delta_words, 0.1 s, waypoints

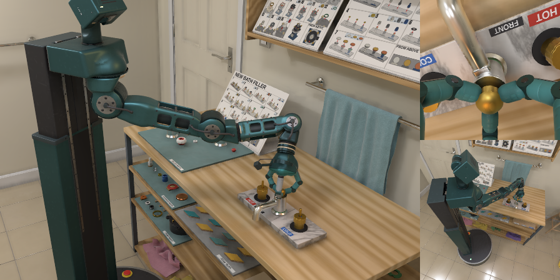R 254 805 1287, 0 100 0, 34 0 94, 20, tips 0 -19 135, 16 9 135, -15 9 135. Base. Camera 899, 1 42 91, 100 -1 0

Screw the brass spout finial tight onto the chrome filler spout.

R left 1 up 2 tipaway 0 close 15t500503498i497498498m503498498 B500500500
